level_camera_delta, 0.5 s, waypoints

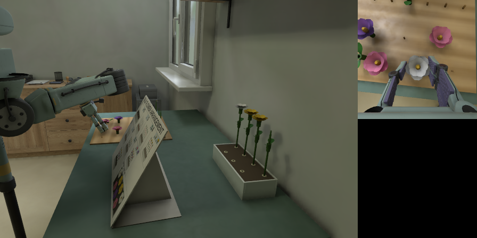R -400 429 1167, 45 88 14, 31 0 -95, 49. Base. Camera 465, 1 31 95, 100 -2 0

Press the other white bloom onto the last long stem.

R500500500500500500490 B500500500
